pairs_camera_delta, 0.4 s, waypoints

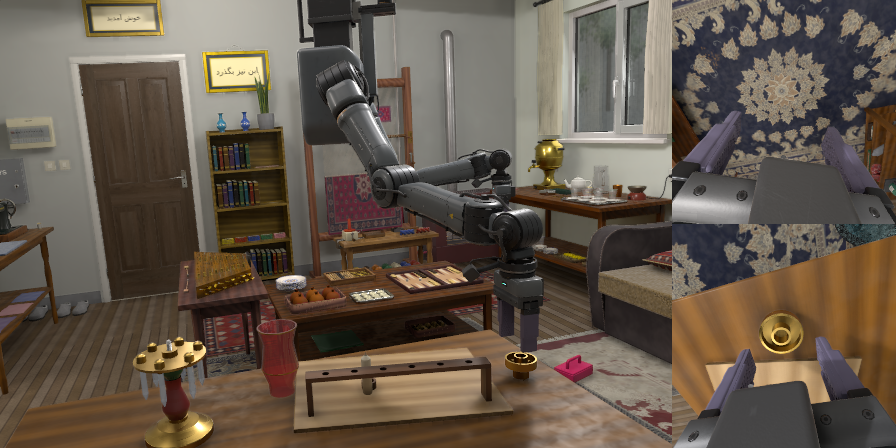R 344 215 1028, 6 98 17, 19 16 -97, 71. L 582 -19 1905, 6 98 17, -13 18 -98, 94. Base. Camera 1340, -6 -98 -17

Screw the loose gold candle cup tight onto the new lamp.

R: position x=+10 y=+15 z=+7 rotation rx=-0.2 ry=-3.9 rz=-1.2 | L: position x=+0 y=+0 z=+0 | base forward=+0 left=+0 turn_left=+0.0
